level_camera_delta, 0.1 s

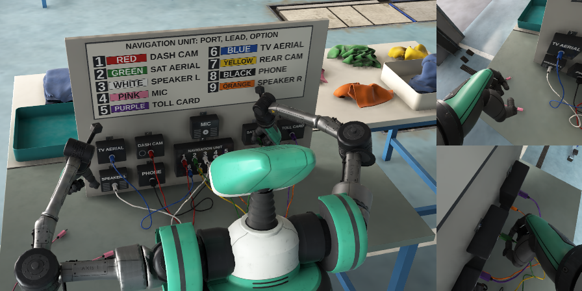R 174 1092 1579, -46 87 18, 88 42 22, 1, tips 18 36 106, 18 57 108, 7 46 62, -10 43 56, -22 42 51. L -347 1023 1242, 37 91 20, 87 -26 -41, 10, tips 17 -29 106, 17 -65 108, 6 -44 74, -10 -40 66, -22 -40 59. Base. Camera 1272, 2 57 82, 100 -3 0

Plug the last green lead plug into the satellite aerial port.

R496498506500500500499t504519488i504481488m500500499r500500500l501499501 L499501502500500500501t500500500i500499501m500500500r500500500l500500500 B500500500
